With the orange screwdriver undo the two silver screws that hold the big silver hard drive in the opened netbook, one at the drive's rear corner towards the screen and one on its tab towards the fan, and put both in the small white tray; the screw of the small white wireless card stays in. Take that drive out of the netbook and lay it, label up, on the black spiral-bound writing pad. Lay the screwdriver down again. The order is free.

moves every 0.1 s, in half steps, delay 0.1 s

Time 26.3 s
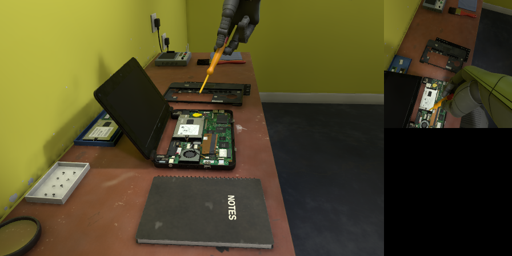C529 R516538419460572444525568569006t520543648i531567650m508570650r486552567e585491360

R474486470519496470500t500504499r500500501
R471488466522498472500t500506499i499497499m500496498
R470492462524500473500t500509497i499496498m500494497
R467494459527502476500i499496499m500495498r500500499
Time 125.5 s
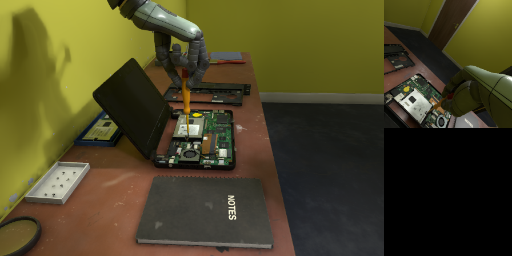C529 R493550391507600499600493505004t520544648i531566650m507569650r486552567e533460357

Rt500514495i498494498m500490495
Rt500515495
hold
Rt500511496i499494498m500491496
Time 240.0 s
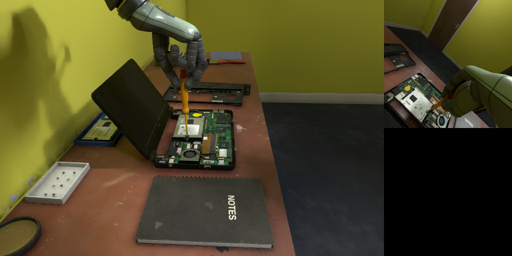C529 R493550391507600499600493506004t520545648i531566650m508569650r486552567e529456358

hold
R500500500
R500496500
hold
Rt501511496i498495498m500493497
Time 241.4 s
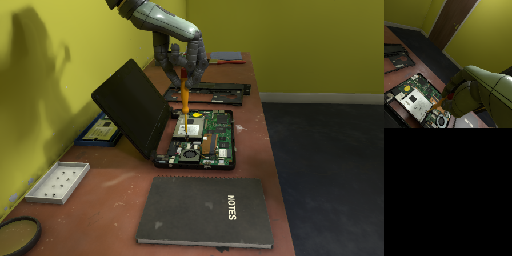C529 R493550390507600498600493506004t520544648i531566650m508569650r486552567e531458357

hold
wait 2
R500502500
R502506499
hold
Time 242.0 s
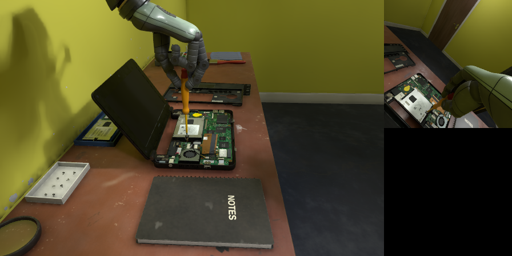C529 R493550390507600499600493506004t520544648i531566650m508569650r486552567e531458357

Rt502513496i498494498m500492496
Rt502515496i498493498m500491496
Rt502517494i498492497
hold
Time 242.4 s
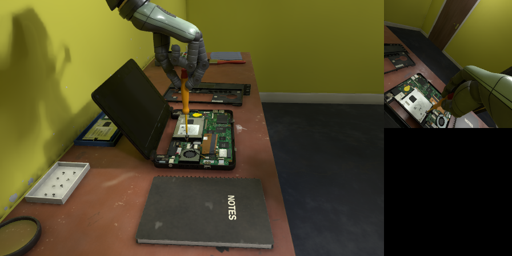C529 R493550390507600499600493506004t520545648i531566650m508569650r486552567e531458358

R502504499
hold
hold
R500504500500490500500
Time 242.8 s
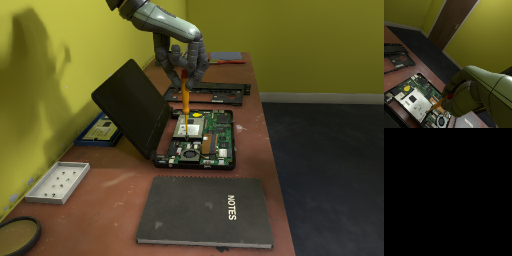C529 R493550390507600498600493506004t520545648i531566650m508569650r486552567e531458358

R502504499500476500500
R503504497500462500500
R503504495501452502500
R503504497502446501500
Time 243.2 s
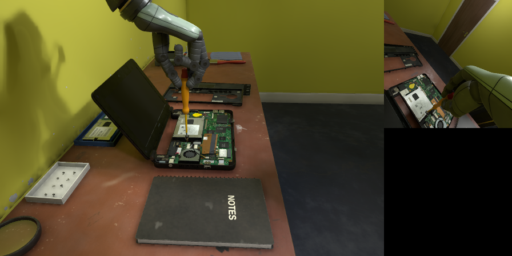C529 R493550390507600500596493527004t520545648i531566650m508569650r486552567e536465353

R503504497502446499500
R503504497502446499500
R501504498500446500500
R503504497500446500500
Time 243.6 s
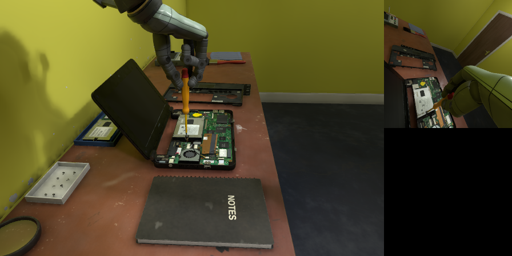C529 R493550390506600503578493563004t520545648i531566650m508569650r486552567e549478345

R504504499502446499500
R504504499502446499500
R504504499500446500500
R504504499500446500500
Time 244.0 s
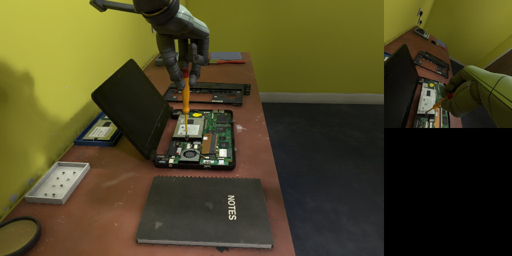C529 R494550390505600505546493588004t520545648i531566650m508569650r486552567e562486339

R504504499501446502500
R504504499501446502500
R504504499500446500500
R504504499500446500500
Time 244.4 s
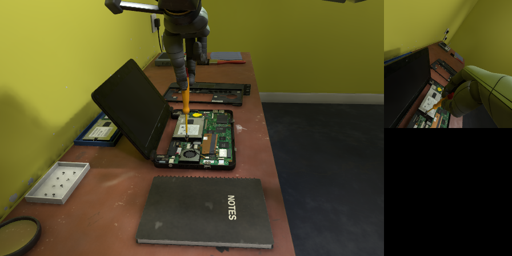C529 R494550390503600507508493599004t520545648i531566650m508569650r486552567e577492336

R504504501501446502500
R504504501501446502500
R504504501501446502500
R504504499500446500500
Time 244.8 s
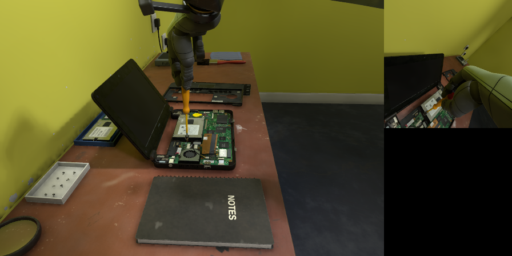C529 R494550390500600507467493594004t520545648i531566650m508569650r486552567e590496334

R504504499500446500500
R502504501500446500500
R502504501498448501500
R502504501499450502500m499490495
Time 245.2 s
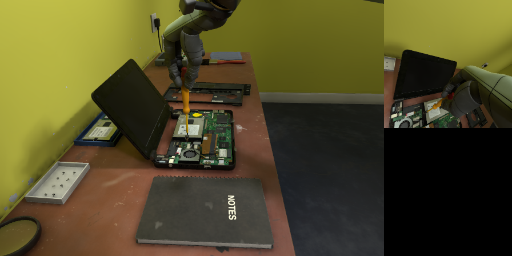C529 R494550391498600507433493574004t520545648i531566650m508569650r486552567e598497333

R502504501501450502500
R502504501500450500500
R502504501500452500500
R501504502498450501500
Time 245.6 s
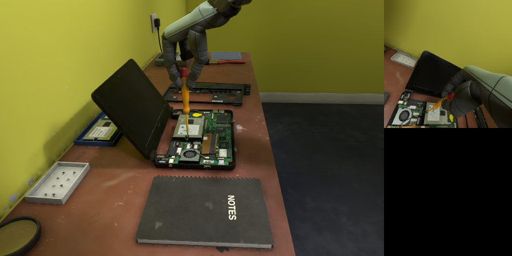C529 R495550391495600505410493544003t520545648i531566650m507569649r486552567e600497333

R501504502498448501500
R501504502500448500500
R501504502500448500500
R501504502498446501500
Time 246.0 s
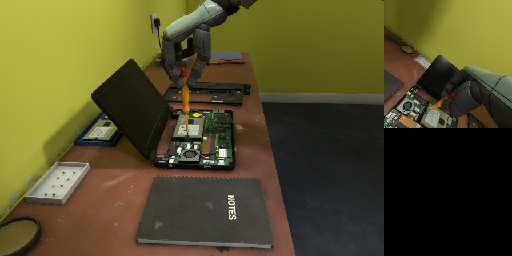C529 R494550391493600503400493507003t520545648i531566650m507569649r486552567e596496337

R499502502498446501500
R499498502500446500500
R501498502499446498500
R499498502498446499500
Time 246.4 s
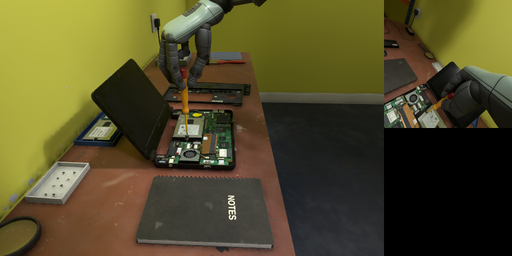C529 R494551391492600500406493467003t520545648i531566650m507569649r486552567e589494346

R499498502498446501500
R498500501500446500500
R498500501499446498500
R498498501499448498500
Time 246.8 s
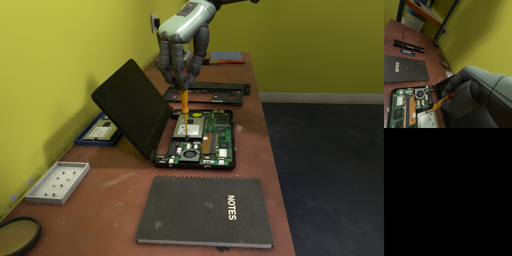C529 R494551392493600497427493432003t520545648i531566650m507569649r486552567e579490356

R498498501499448498500
R498498501499446498500
R498498501499446498500
R498498501500448500500
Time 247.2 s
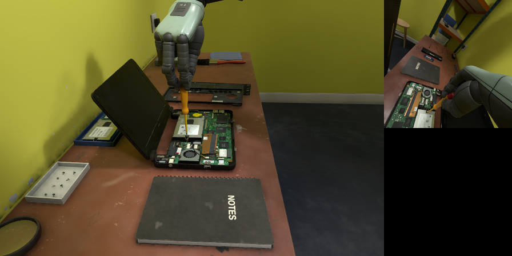C529 R494551392495600495460494408003t520545648i531566650m507569649r486552567e568482366

R498500501500448500500
R498498499499448498500
R496498499499448498500
R498498501499452498500
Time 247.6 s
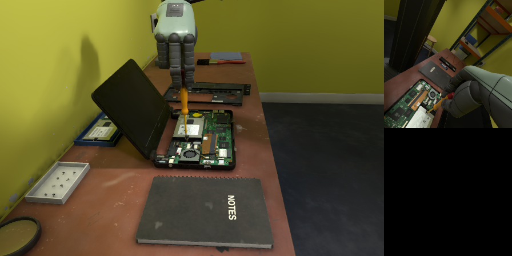C529 R493551391498600493500493400003t520545648i531566650m507569649r486552567e555471373

R500498500500462500500
R499498498500476500500t500516494m500490495
hold
R500498500502498499500t500514495m500491496
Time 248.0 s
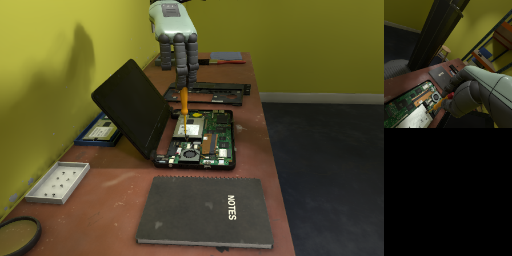C529 R493551391499600493524493403003t520545648i531566650m507569649r486552567e544460377

hold
hold
R500494500
R500490500
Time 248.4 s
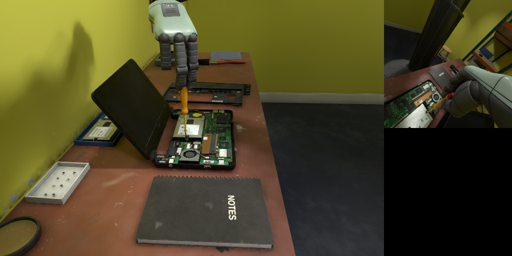C529 R493550391499600493524494403004t520545648i531566650m508569649r486552567e544460377

R500492500500506500500
R502492499500514500500
R502494501500526500500
R502496501498538501500t500515495
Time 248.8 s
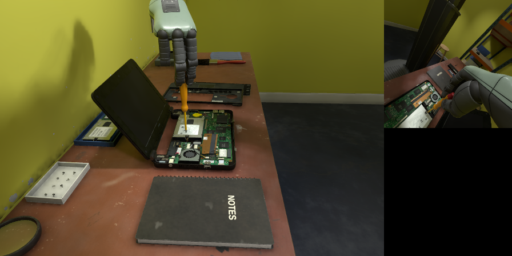C529 R493548391499600494517494402004t520545648i531566650m508569650r486552567e547464375

R504498499498548501500t500516494m500490495
R504500499500554500500
R504502499500558500500
R504502499500558500500
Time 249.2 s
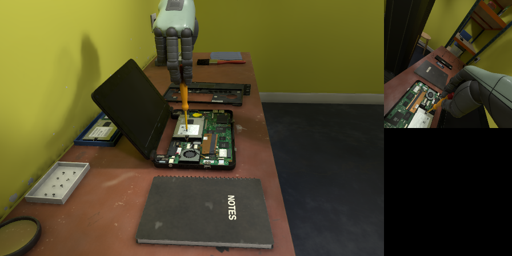C529 R494548392497600494479494402004t520545648i531566650m508569649r486552567e558475371

R504502499501558502500
R504500499501558502500
R503500497501558502500
R504500499501558502500
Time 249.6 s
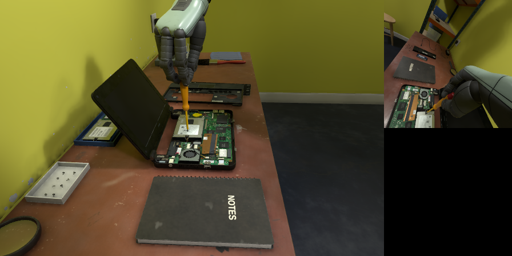C529 R494548391495600496439494421004t520545648i531566650m508569649r486552567e572485363

R502502499500558500500
R501502498500558500500
R501502496501558502500
R501500498501558502500
